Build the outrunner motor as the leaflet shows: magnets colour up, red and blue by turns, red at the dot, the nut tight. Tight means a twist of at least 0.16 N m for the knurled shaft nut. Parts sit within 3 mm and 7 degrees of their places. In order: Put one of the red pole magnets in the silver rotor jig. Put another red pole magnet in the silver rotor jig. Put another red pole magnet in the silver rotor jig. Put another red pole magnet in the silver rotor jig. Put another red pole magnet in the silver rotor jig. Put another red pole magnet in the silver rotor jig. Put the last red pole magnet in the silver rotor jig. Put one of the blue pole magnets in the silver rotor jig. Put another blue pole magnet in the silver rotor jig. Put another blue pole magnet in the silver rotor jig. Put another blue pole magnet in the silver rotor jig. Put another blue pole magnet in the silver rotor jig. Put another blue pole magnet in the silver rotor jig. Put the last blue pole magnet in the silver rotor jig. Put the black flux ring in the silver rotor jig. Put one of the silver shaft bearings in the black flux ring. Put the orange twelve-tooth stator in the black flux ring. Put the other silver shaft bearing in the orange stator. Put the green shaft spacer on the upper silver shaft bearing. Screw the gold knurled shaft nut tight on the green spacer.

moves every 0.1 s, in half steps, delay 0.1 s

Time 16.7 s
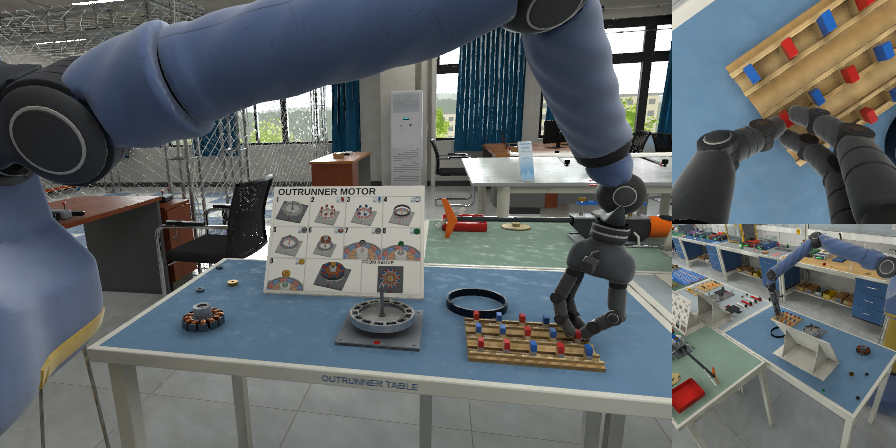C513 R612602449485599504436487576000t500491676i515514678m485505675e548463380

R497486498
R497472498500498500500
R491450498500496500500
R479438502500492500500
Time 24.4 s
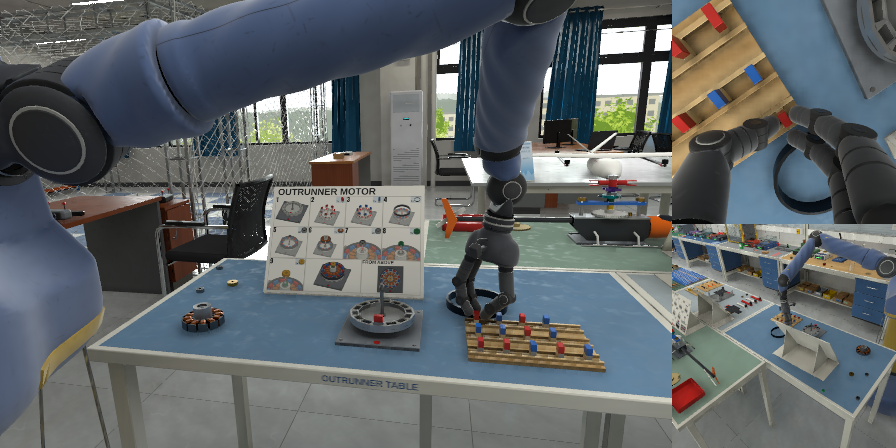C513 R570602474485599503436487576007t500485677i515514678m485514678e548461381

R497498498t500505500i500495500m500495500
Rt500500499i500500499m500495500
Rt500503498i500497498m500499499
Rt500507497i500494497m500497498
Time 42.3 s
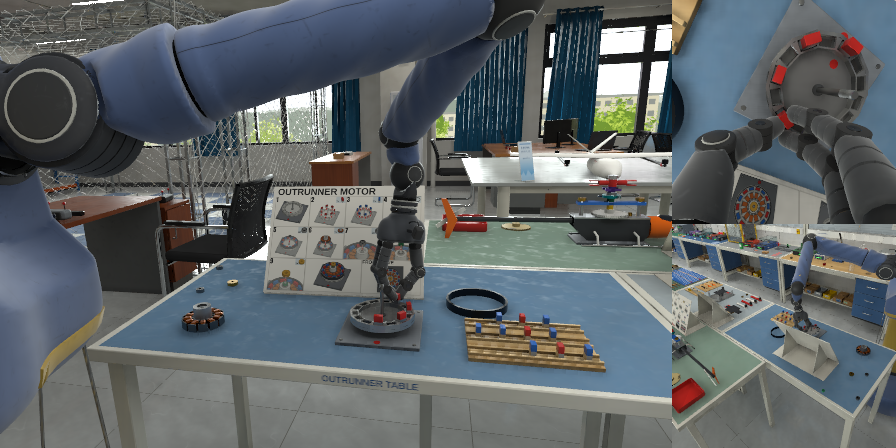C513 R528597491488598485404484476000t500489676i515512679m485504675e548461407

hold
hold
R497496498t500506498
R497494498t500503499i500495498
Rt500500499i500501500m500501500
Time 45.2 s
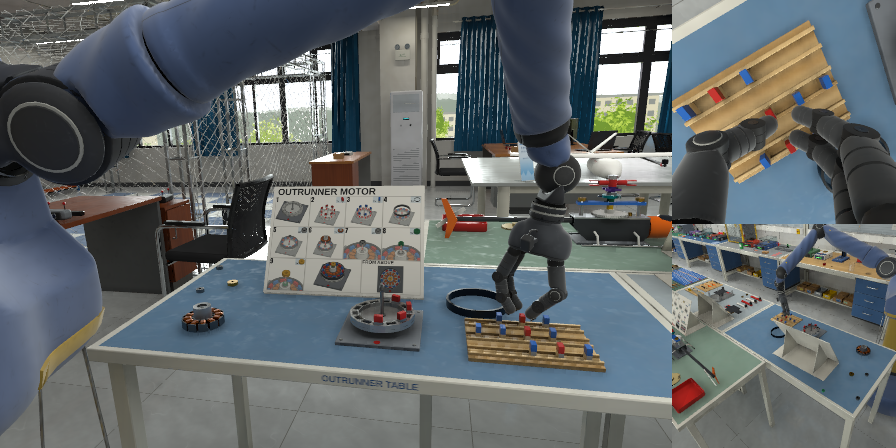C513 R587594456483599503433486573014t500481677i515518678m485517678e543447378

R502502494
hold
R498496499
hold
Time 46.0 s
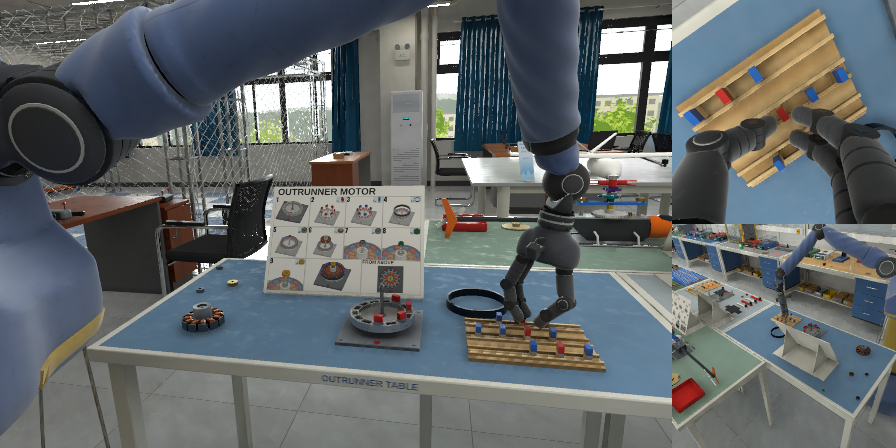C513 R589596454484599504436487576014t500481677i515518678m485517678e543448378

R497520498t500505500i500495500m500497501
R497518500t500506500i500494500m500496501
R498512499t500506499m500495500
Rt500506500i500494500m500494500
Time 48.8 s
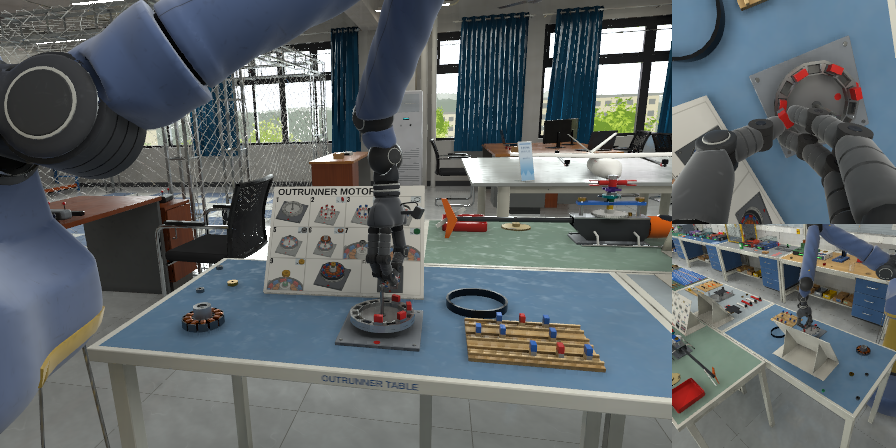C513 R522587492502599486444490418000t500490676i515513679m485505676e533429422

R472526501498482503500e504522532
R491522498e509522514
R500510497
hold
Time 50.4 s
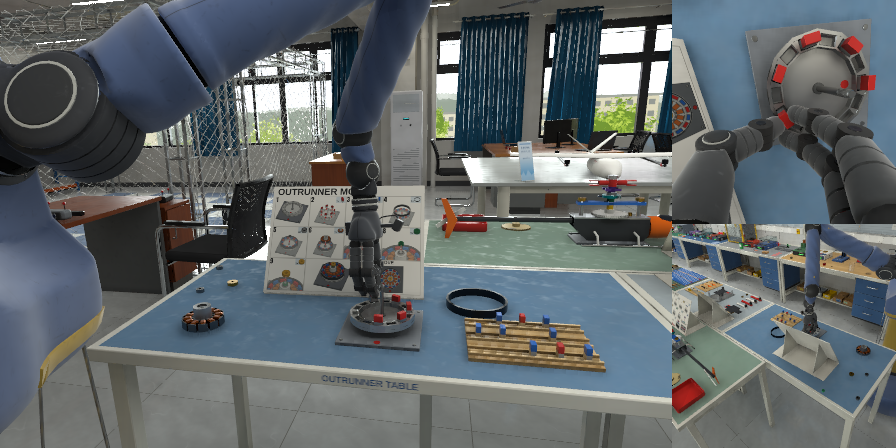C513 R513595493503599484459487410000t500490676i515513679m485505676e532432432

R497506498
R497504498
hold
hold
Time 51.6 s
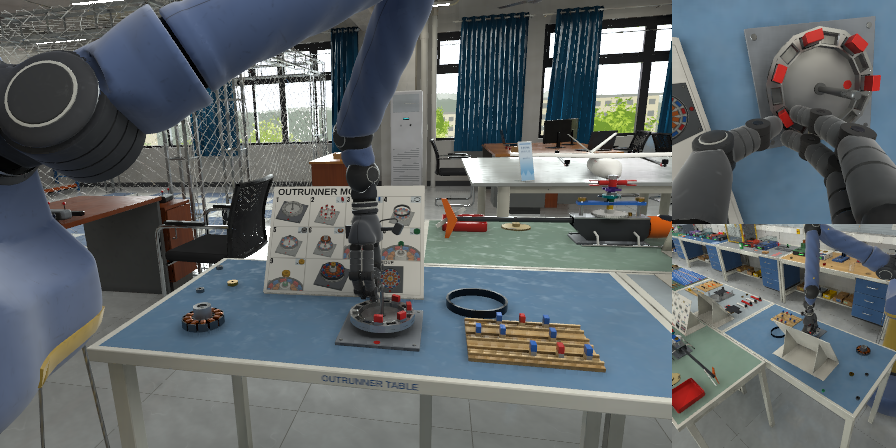C513 R513597493503599484459487410004t500486676i515516679m485508676e532433433

R497492498m500507502
R497480498i500499500
R502464497501504498500
R511440495501510498500
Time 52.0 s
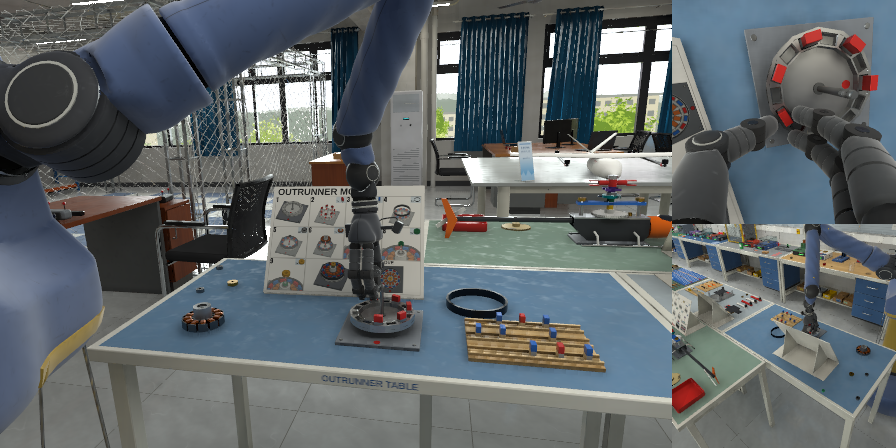C513 R513596493503599484459487410013t500481676i515518678m485516678e532432432

R530432490503522500500
R563450479504546498500
R590474469507566498500e527518413
R608490465507578498500e528528414
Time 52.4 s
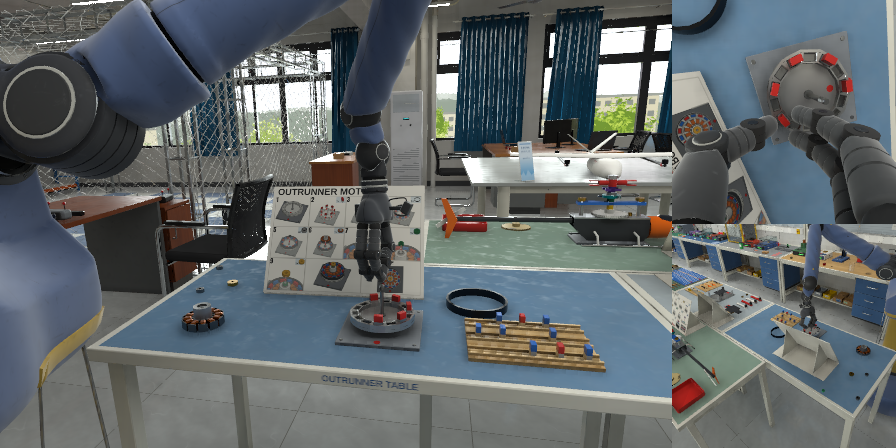C513 R520584491502599486443490418013t500481676i515518678m485517678e533428419

R613496464507584498500m500501500
R617498462504586498500
R618498460503588500500
R620498462502588501500
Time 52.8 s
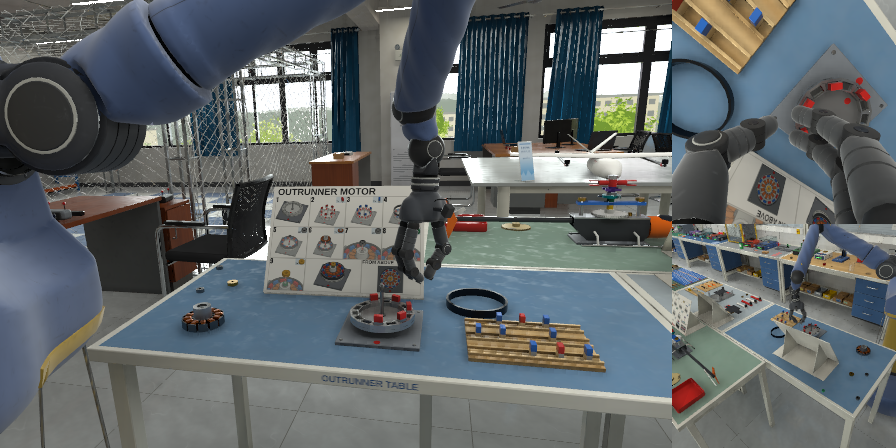C513 R545583484495600492406493465014t500481676i515518678m485517678e538434400

R620500462500588503500
R621510460500590503500
R618526460498588503500
R612546463496580505500
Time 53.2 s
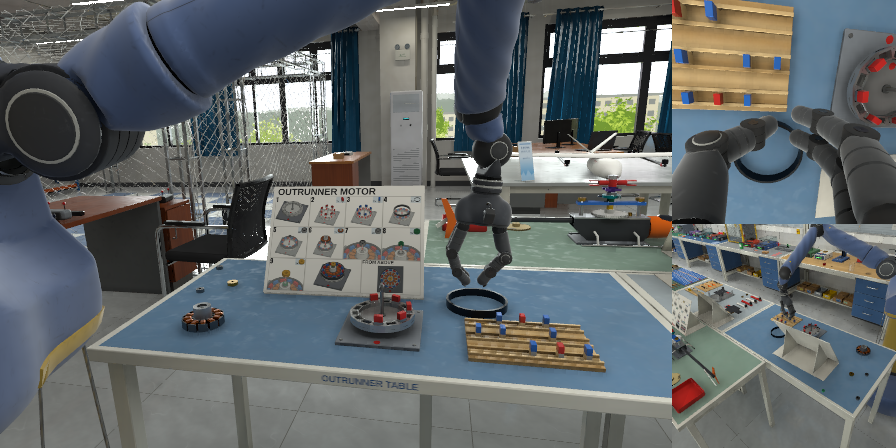C513 R571584476488599499405489531014t500481676i515518678m485518678e542442388

R597556469496570505500
R563546479498548503500
R531524488497524500500
R508506493500508497500
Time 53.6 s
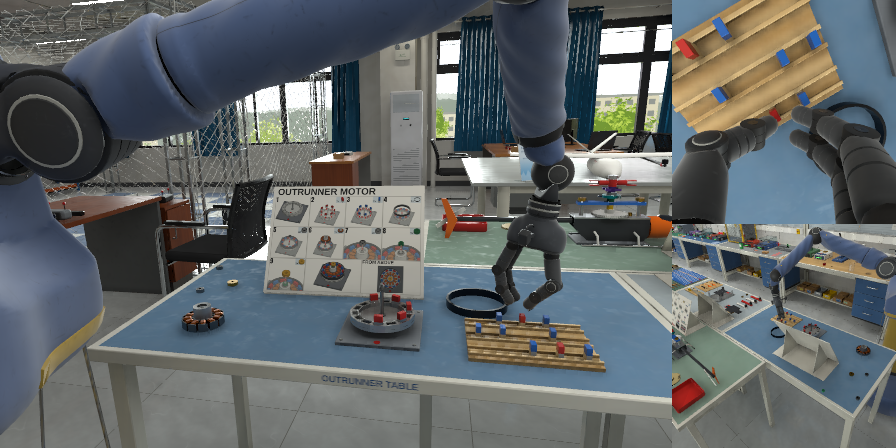C513 R591595470484599504433486573014t500481676i515518678m485518678e547456386

R497498498500502497500
hold
R498498499
hold
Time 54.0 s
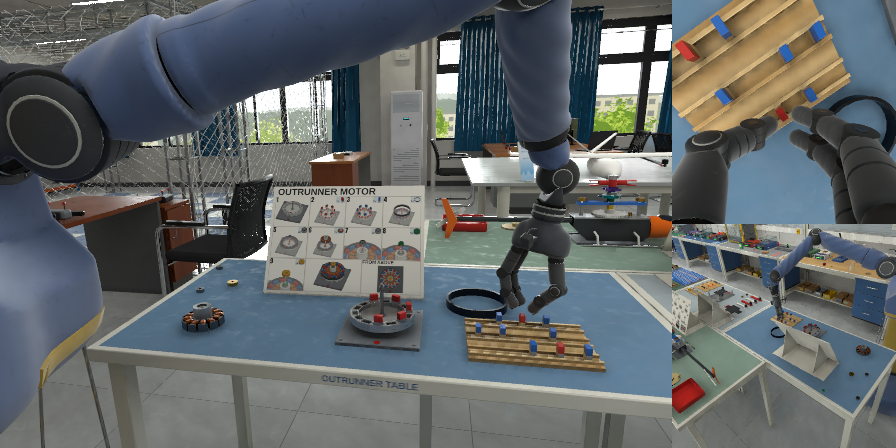C513 R593596469484599504436487576014t500481676i515518678m485518678e547457386

hold
hold
R498496499
hold
hold
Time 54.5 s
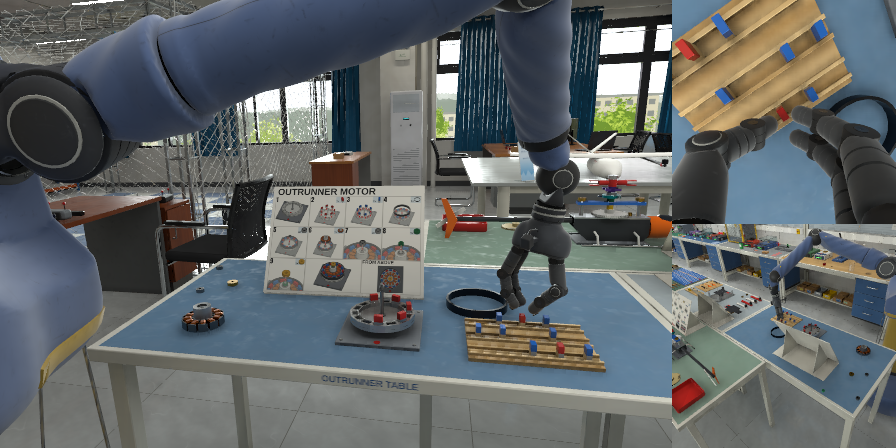C513 R593596469485599503436487576014t500481676i515518678m485518678e547457386

hold
R497504498
R497512498
R497518498
R497520498t500504500i500496500m500496500
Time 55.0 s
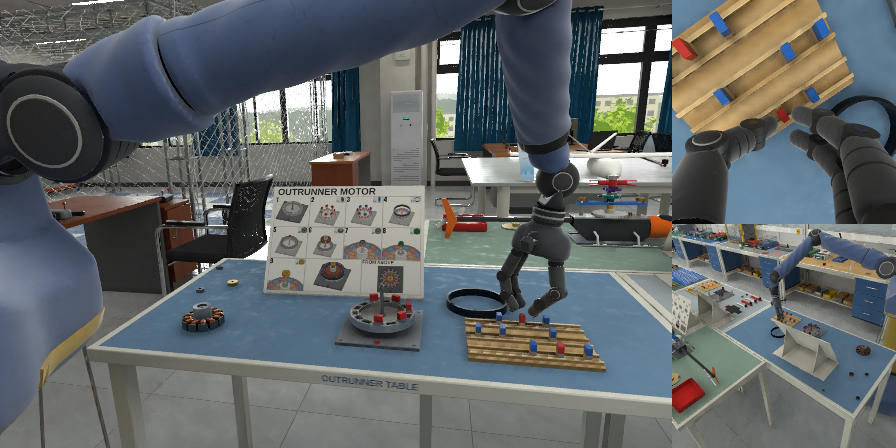C513 R593598469484599503436487576014t500481676i515518678m485518678e548458386

R498516499t500505500i500495500
R498510499t500505500i500495500m500495500
Rt500505500i500495500m500495500
Rt500505500i500495500m500495500
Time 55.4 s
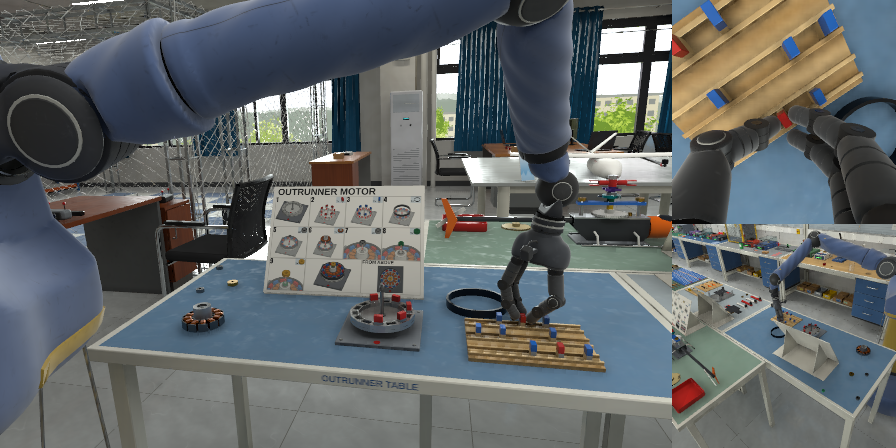C513 R593602469484599503436487576006t500486677i515514678m485514678e548460387

Rt500499500i500500499m500495500
Rt500501499i500497499m500499500
Rt500505498i500494498m500499499
Rt500510497i500492498m500497498
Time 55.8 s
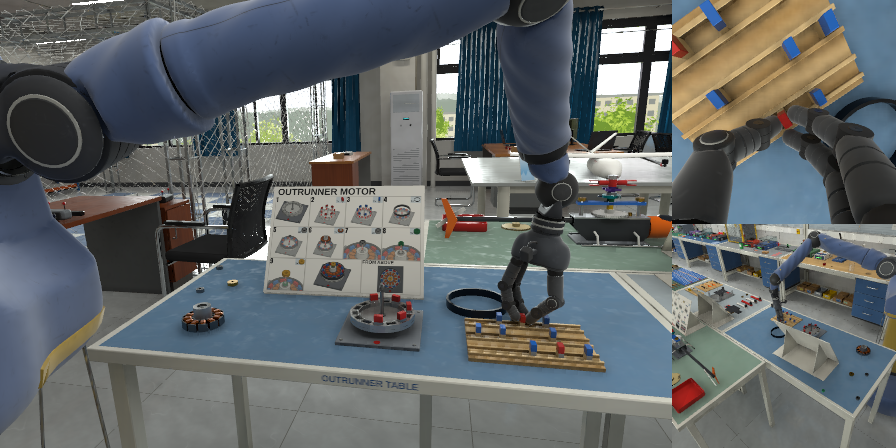C513 R593602469485599503436487576002t500486677i515513678m485509678e548460387

Rt500511495i500491496m500495497
R497486498t500509496i500490496
R496472499t500509496i500489496m500497499
R490444500t500508497
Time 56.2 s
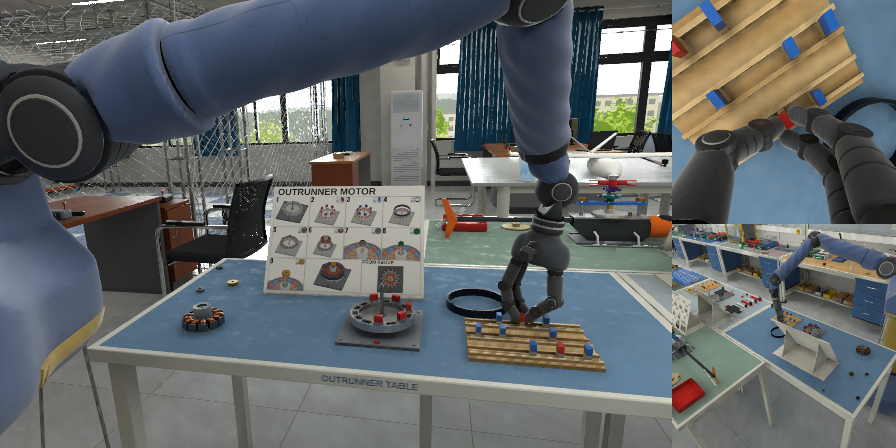C513 R593602469485599503436487576000t500490676i515513679m485505675e548460387

R477422501500502500500
R448408506500504500500
R417410511502506501500
R394426516502508501500e481460471
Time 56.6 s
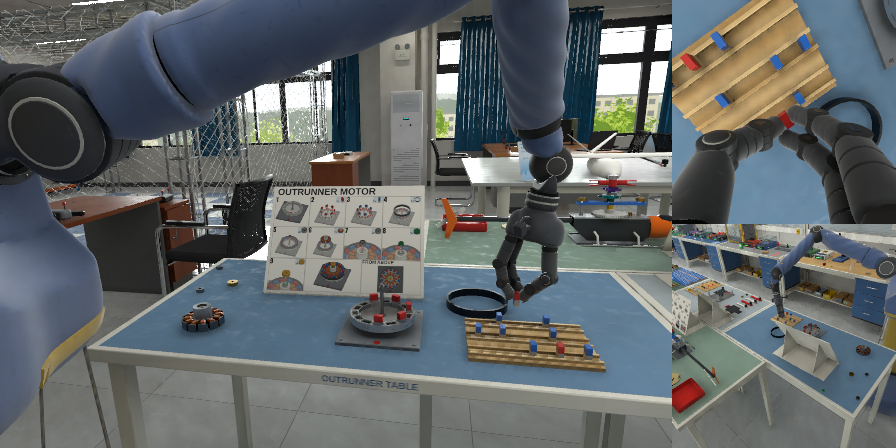C513 R587588470485599504437487577000t500490676i515513679m485505676e545450383

R383450518499508502500e487474478
R379474520499508502500e495494484
R379492520500508503500e501508486
R377498519500510503500e504514491
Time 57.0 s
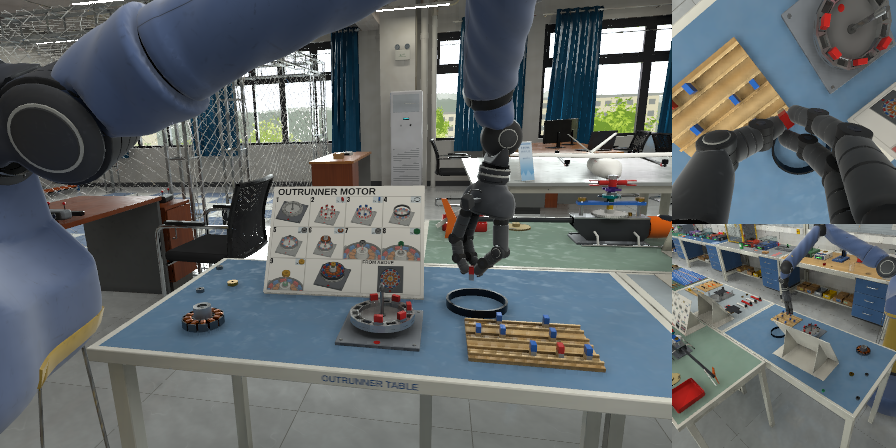C513 R564576474486599505442488580000t500490676i515513679m485505676e541442375

R376498520500510503500
R376496520500508503500
R376496520500508503500
R377498519500508503500
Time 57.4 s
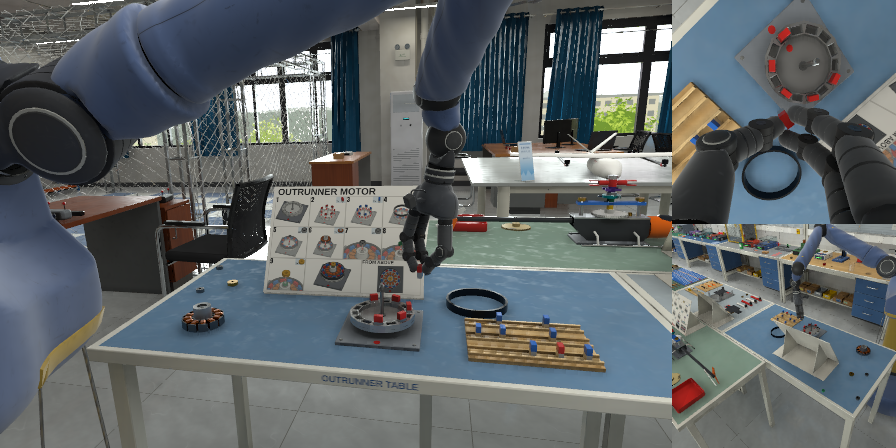C513 R538576479486599506447487584000t500490676i515513679m485505676e541445373

R381500520500508503500
R399502515499508502500
R420508511499506502500
R451528506
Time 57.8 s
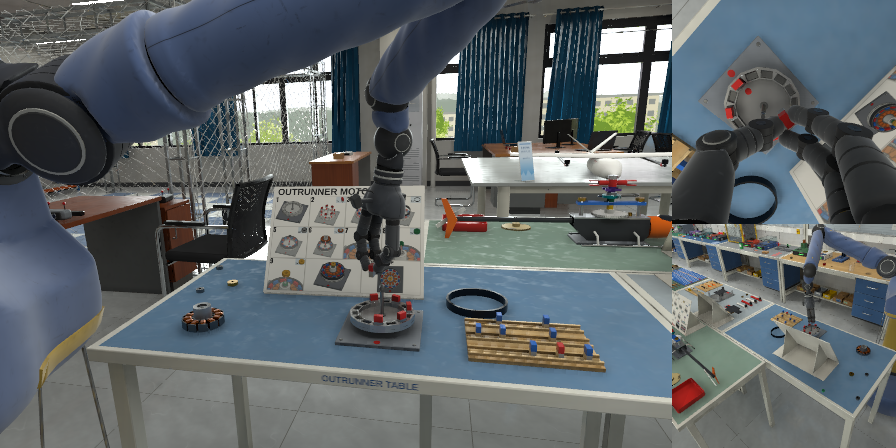C513 R514577483486599507453487587000t500490676i515513679m485505676e545452377

R478550503502502501500
R493564500i500488495
R498562499
R497546498
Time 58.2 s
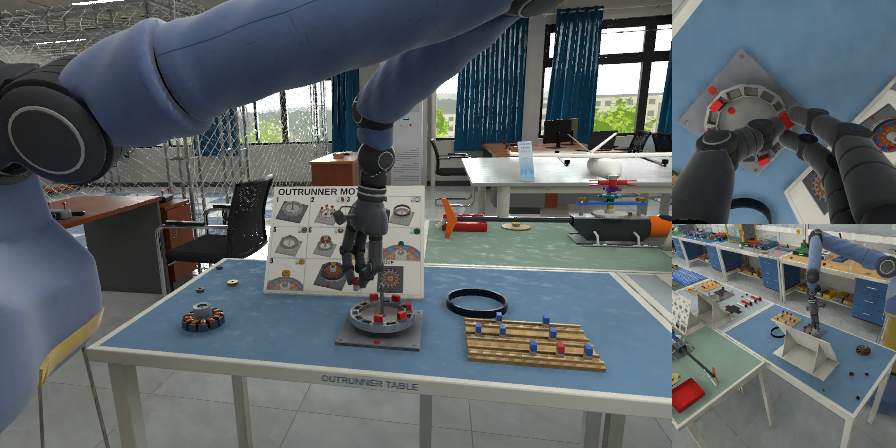C513 R508587484486599507455487588000t500490676i515513679m485505676e548460381

R497524498
R498506499
hold
hold
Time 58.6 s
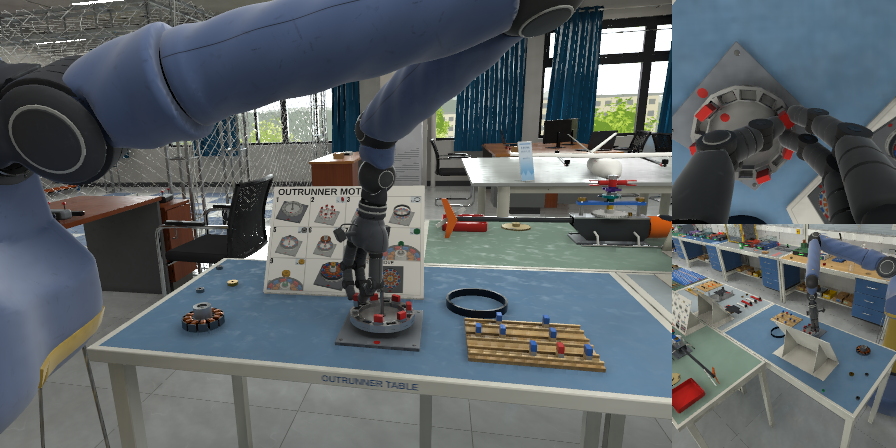C513 R508594484486599507455487588000t500490676i515513679m485505676e549464383

hold
R500496497500502503500
R501498496
hold
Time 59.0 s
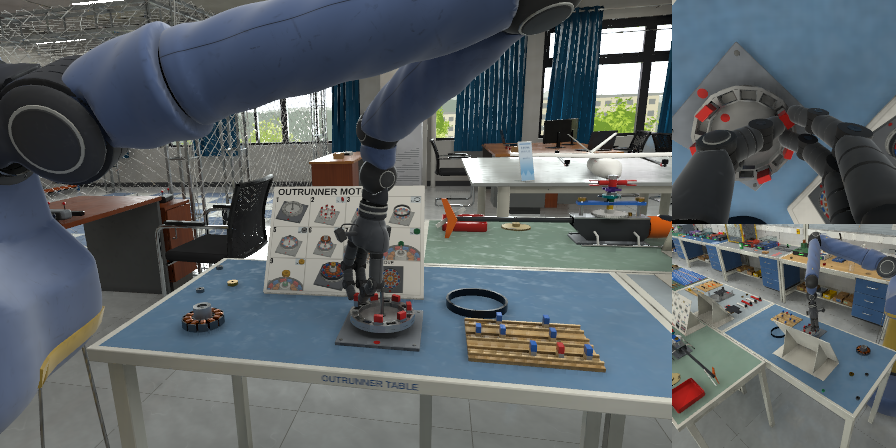C513 R508594484485599507455487588000t500490676i515513679m485505676e549463383

R497500498
R497504498
R498506499
R498506499
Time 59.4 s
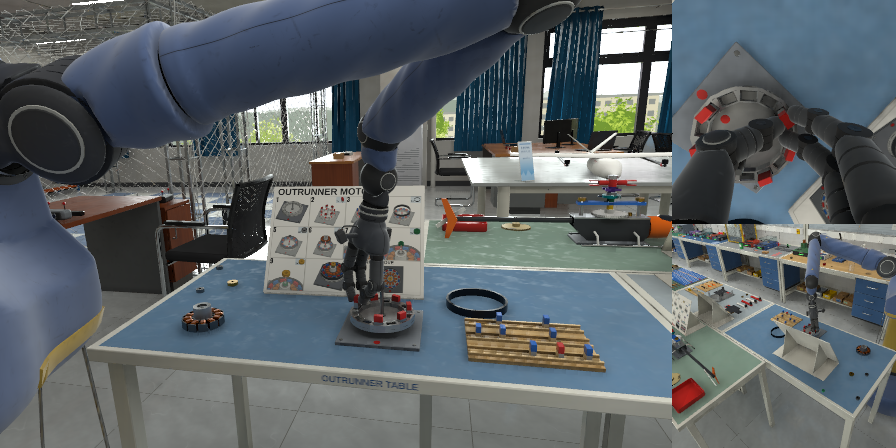C513 R508595484484599507456486589000t500490676i515513679m485505676e549463383

R497506498
R497506498
R498504499
hold
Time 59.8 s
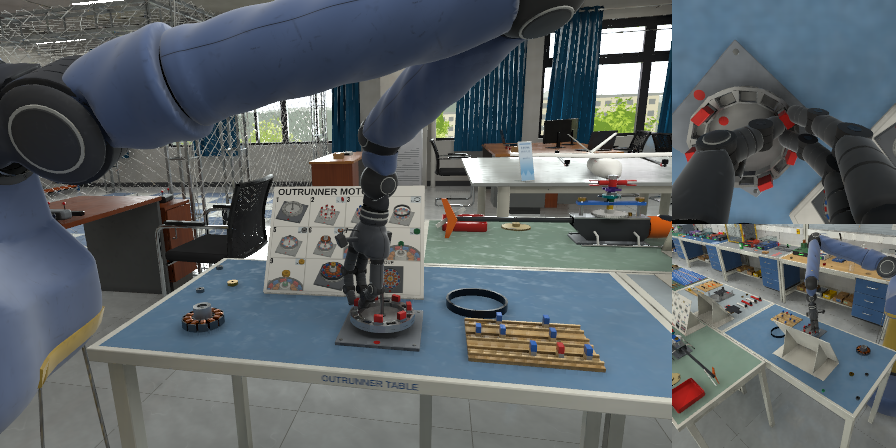C513 R508597484484598507456486589000t500490676i515513679m485505676e549464383

hold
hold
Rt500504499i500494498
R497494498t500501500i500499500m500499500
Rt500499500i500502500m500502500
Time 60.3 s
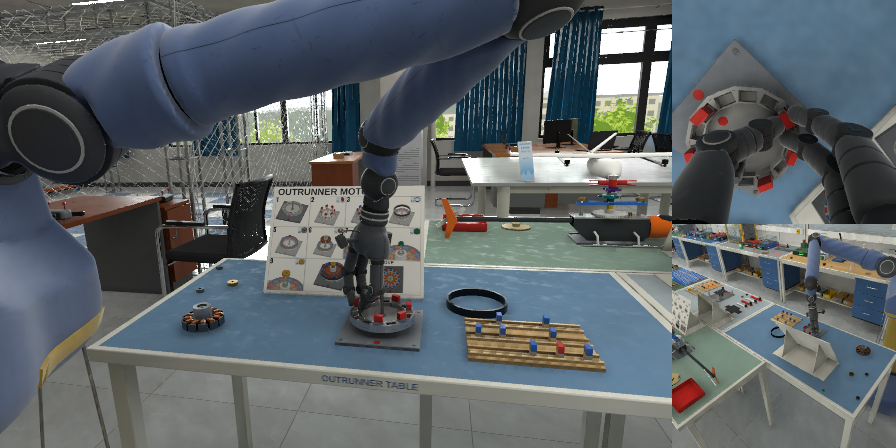C513 R508597484484598507456486589000t500489676i515513679m485505676e549465383

Rt500497499i500503499m500504500
Rt500496499i500503499m500505500
Rt500493500i500505500m500508501
Ri500503500m500508502
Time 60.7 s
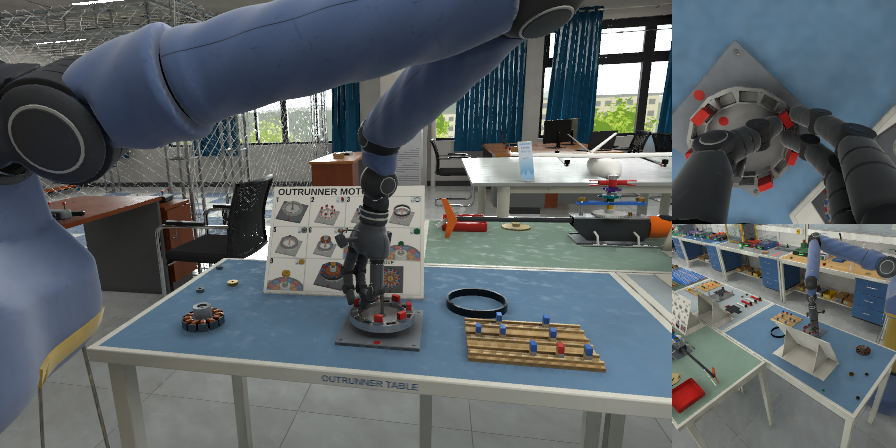C513 R508597483484599507456486589003t500486676i515516679m485508675e549464383

Ri500501500m500507502
R498492499i500499499
R498482499m500503501
R498462499
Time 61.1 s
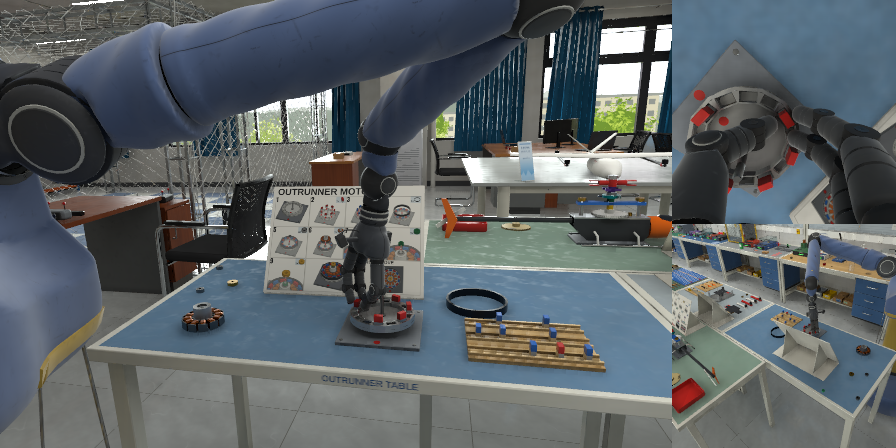C513 R508597484484598507456486589013t500481677i515519679m485515677e549464383

R498434499
R510414493
R531410481500498500500
R558426468499496502500
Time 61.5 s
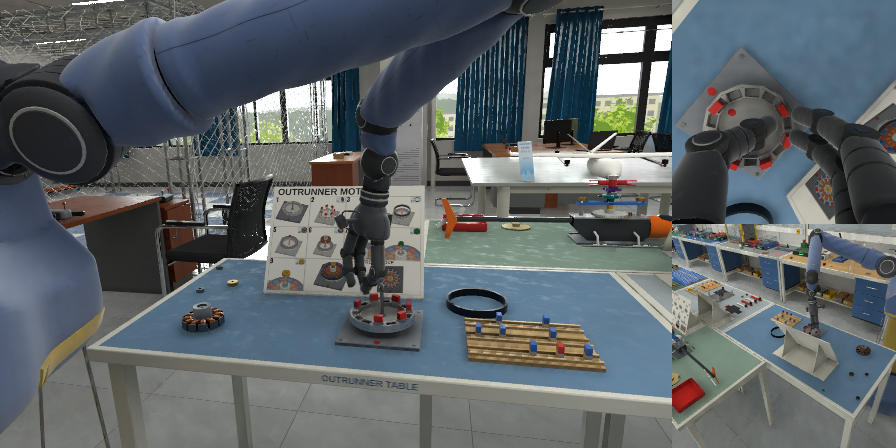C513 R509585483485599508456486589014t500481677i515518678m485517678e546457379

R586454454499494502500
R602478446500492500500
R608490441500492500500
R610496442500492500500
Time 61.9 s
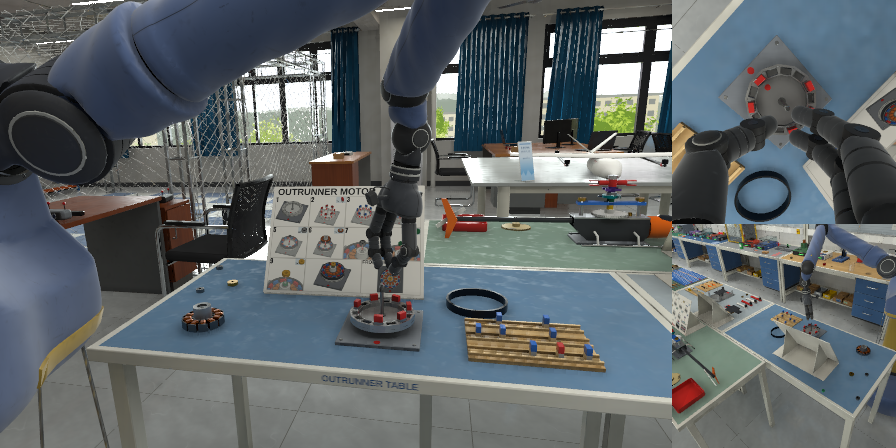C513 R526574474484598507452486587014t500481677i515518678m485517678e539441369

R610496442500492497500
R608496441500492497500
R607498442500492497500
R608504441500492497500
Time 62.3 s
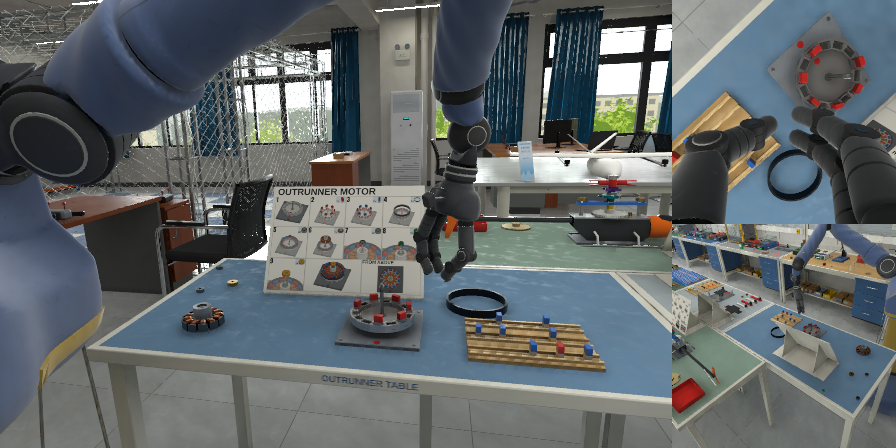C513 R550574462483598506447486583014t500481677i515518678m485517678e534434363

R608518441500492497500
R610536442500492497500
R608560441500490497500
R603574444500492497500
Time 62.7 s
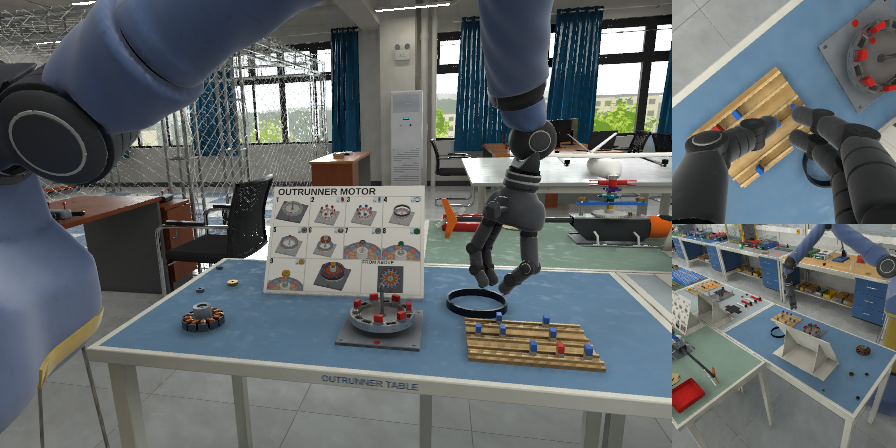C513 R574578449483598505441486580014t500481677i515518678m485517678e534434365

R595576448500494497500
R575562458500494497500
R545540473
R519518487
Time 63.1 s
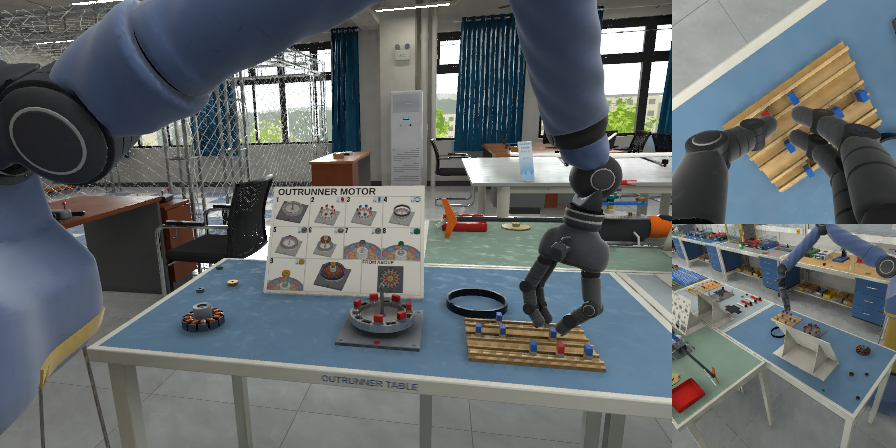C513 R594594439483598504437486576014t500481677i515518678m485517678e540443371

R504504495
hold
hold
hold
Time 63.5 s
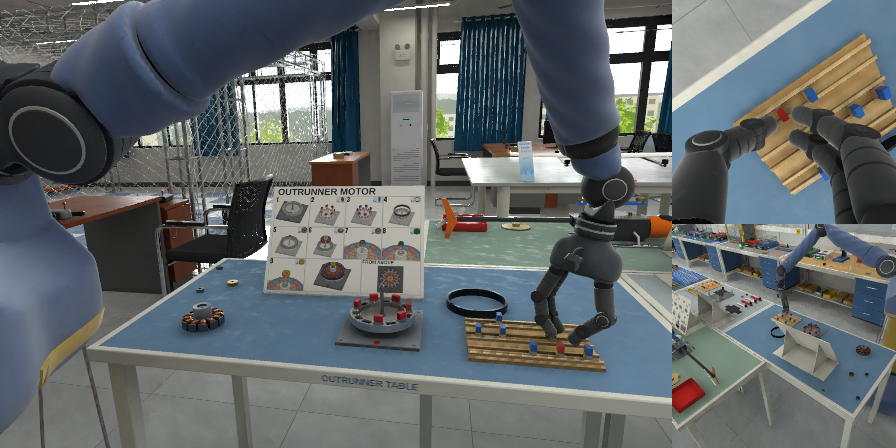C513 R597596437484599504437487576014t500481677i515518678m485517678e541445371

R498506499
R498512499
R498518499
R498520499t500504500i500496500m500496500
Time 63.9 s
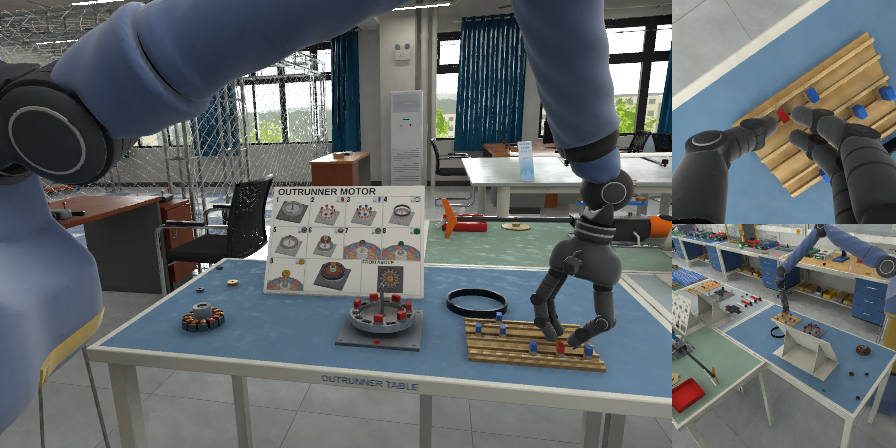C513 R597598437484599504437487576014t500481677i515518678m485517678e541446372

R497516498t500505500m500495500
R496510499t500505500i500495500m500495500
Rt500505500i500495500m500495500
Rt500505500i500495500m500495500
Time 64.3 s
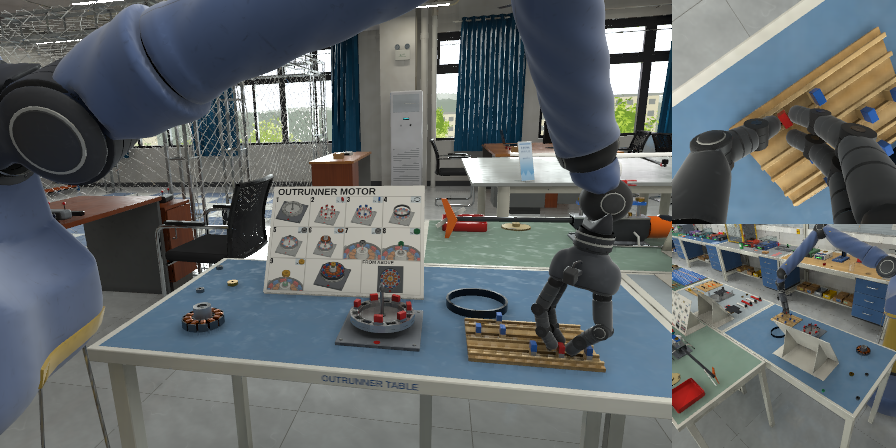C513 R597602437484599504437487576006t500485677i515514678m485513678e543448372

R498496499t500500499i500501500m500495500
Rt500503498i500497498m500499499
Rt500506497i500494497m500498498
Rt500510496i500491497m500496497
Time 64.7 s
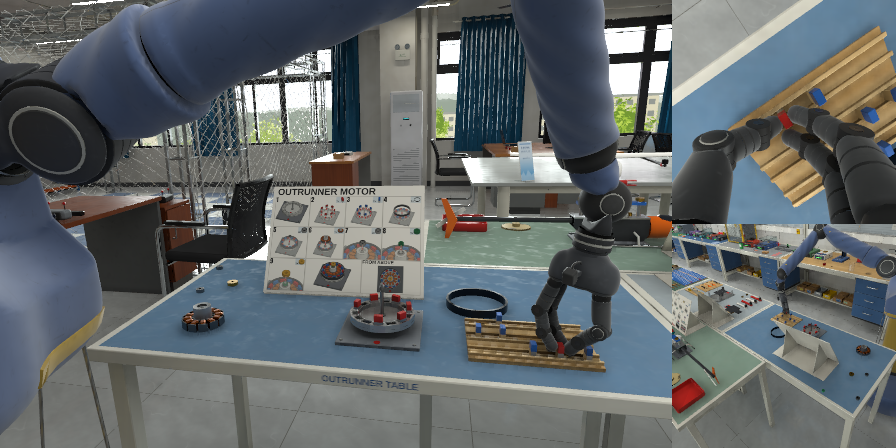C513 R597602437484599504437487576001t500487676i515513678m485508678e543448372

hold
R497486498i500491497
R497472498500498500500t500507497
R491448498i500490496
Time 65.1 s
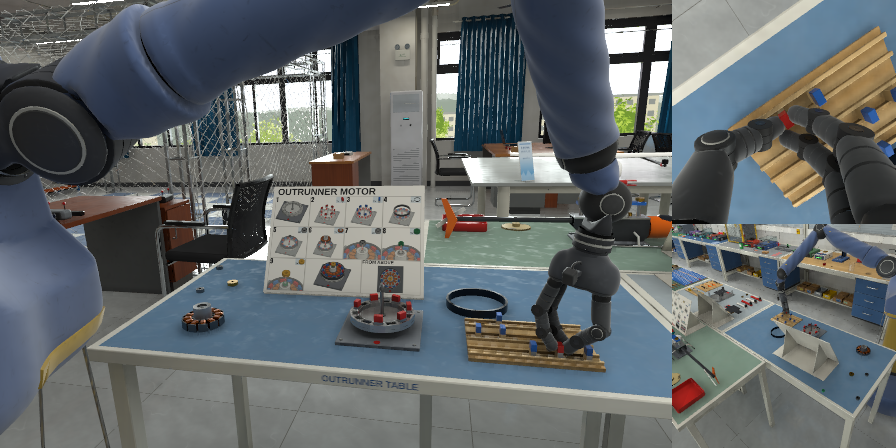C513 R597602437484599504437487576000t500490676i515513678m485505675e542448372

R480426500500496500500
R452414502501490498500
R420420504501486498500
R398444507500482500500
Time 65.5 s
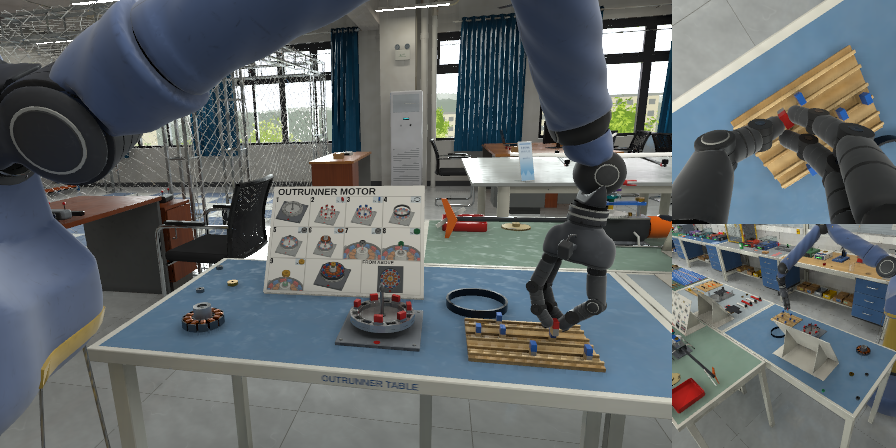C513 R592588438485599503433487573000t500490676i515513678m485505675e537438369

R385470512499478502500
R381490517499476502500
R383496521500476503500
R385496527500478503500
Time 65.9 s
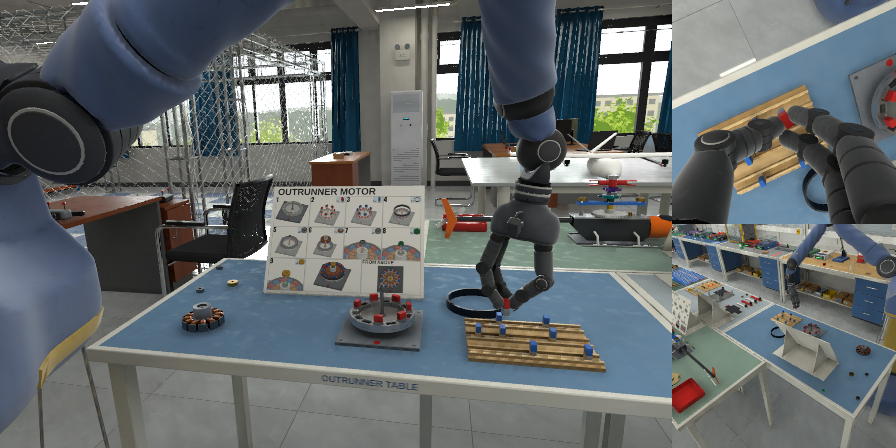C513 R569581440486599501423488563000t500490676i515513678m485505675e531428364

R386498533499478502500
R389498540500476500500
R391498547502476501500e511508528
R394498553500478503500
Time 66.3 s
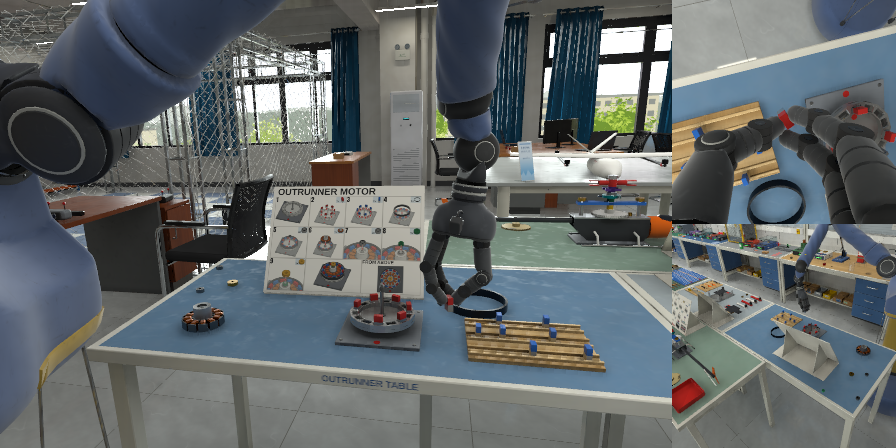C513 R545581447486599498413489548000t500490676i515513678m485505675e530426365

R397500559500478503500
R401512564500476503500
R403530568500476503500
R411548566500480503500
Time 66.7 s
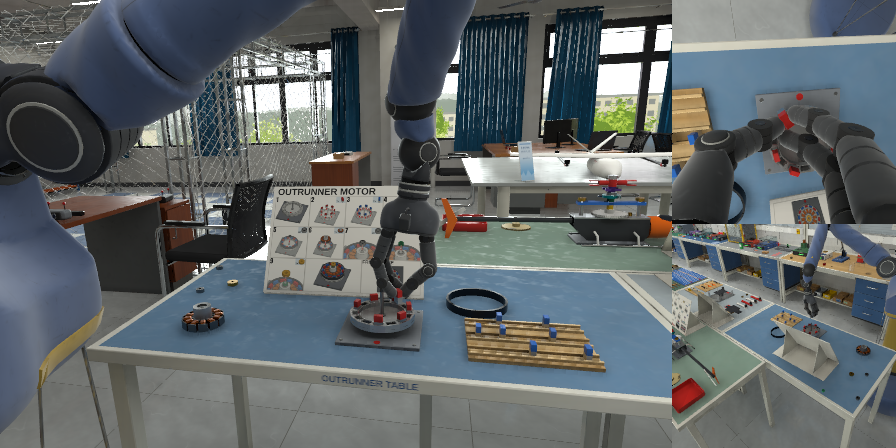C513 R523582460486599495406488533000t500490676i515513678m485505675e535431375

R424554556500484503500
R448540536500488503500
R471522519
R486506505501498498500
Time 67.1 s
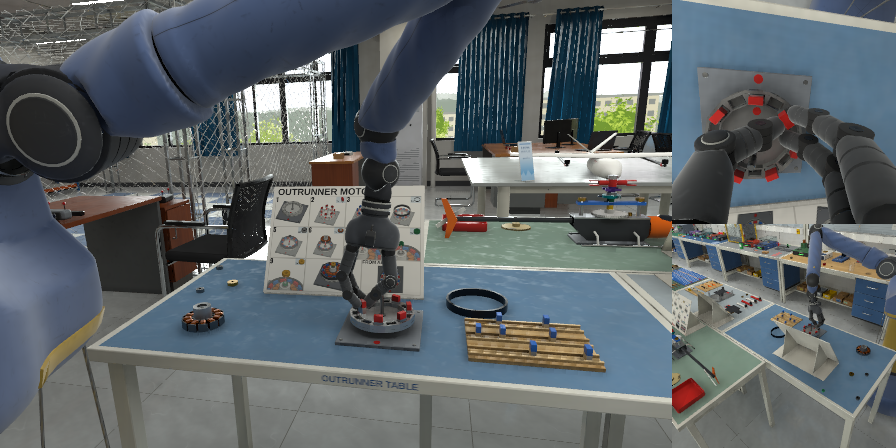C513 R508593472485599493403487521000t500490676i515513678m485505675e545450388

Rt500506498i500489496
hold
hold
hold
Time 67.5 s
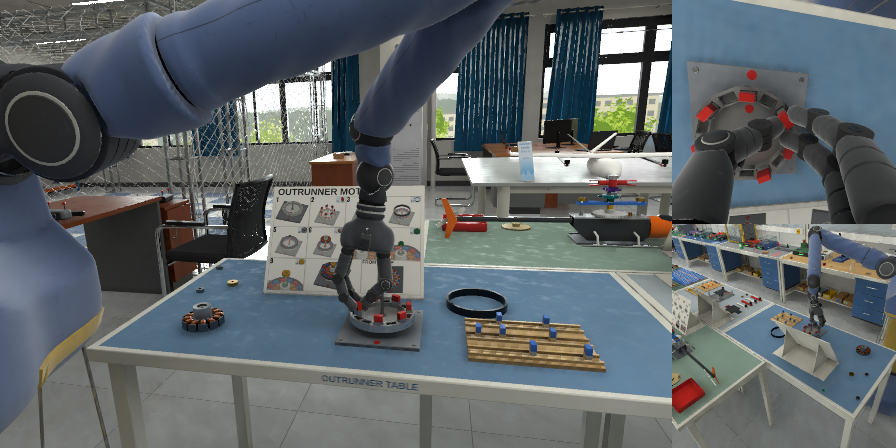C513 R506594473486599493403487520000t500489676i515512678m485505675e546452389

hold
hold
R497498500504500498500
R497502500
R498504499
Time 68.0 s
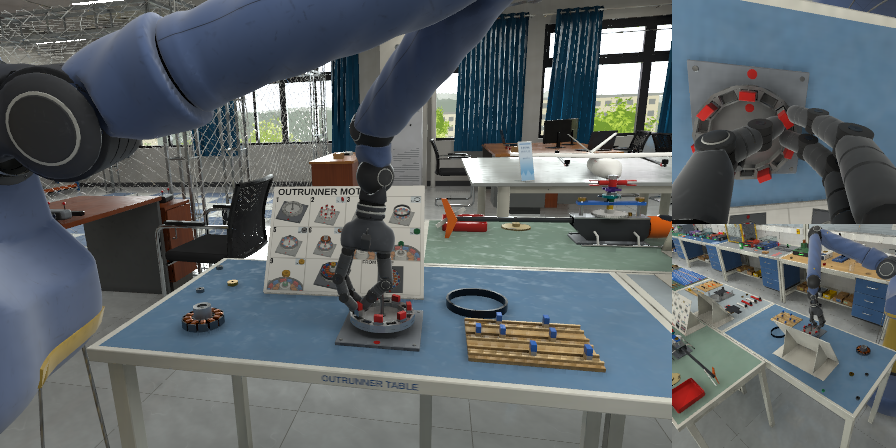C513 R507594473486599494403487519000t500489676i515512678m485505675e546452389

R498506499
R498508499
R497508498
R497506498
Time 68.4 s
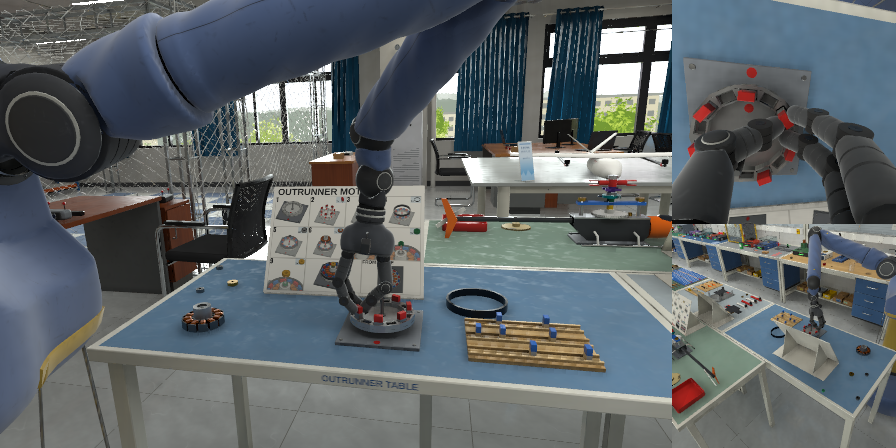C513 R507596473486599495403488519000t500489676i515512678m485505675e546453389

R498504499
hold
hold
hold
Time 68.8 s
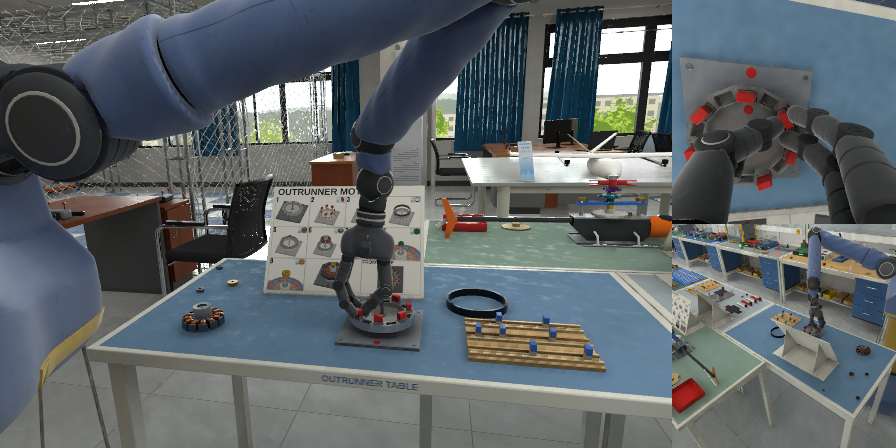C513 R507598473486599495403488519000t500489676i515512678m485505675e547454389

R497496498t500503499i500495498
Rt500501500i500499500m500501500
Rt500499500i500502500m500502500
R498496499t500497500i500503500m500503500
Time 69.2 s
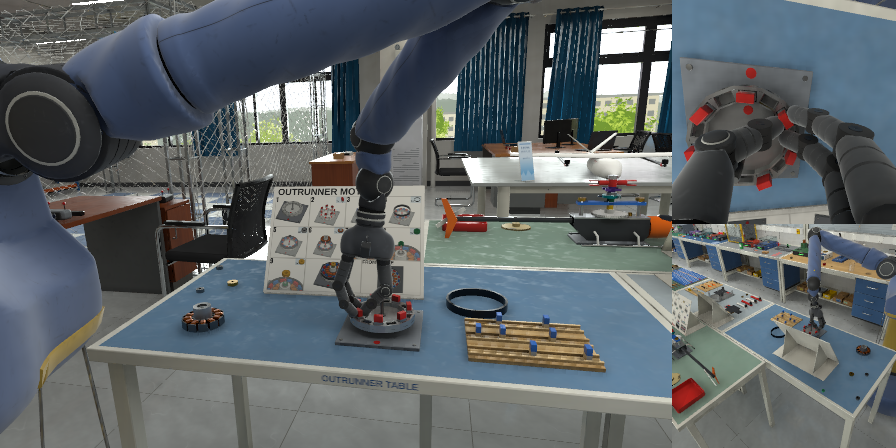C513 R507597473486599495403488519000t500489677i515513678m485505675e547454389

Rt500496499i500503499m500504500
Rt500494500i500504500m500507501
Ri500503500m500508502
Ri500501500m500507502
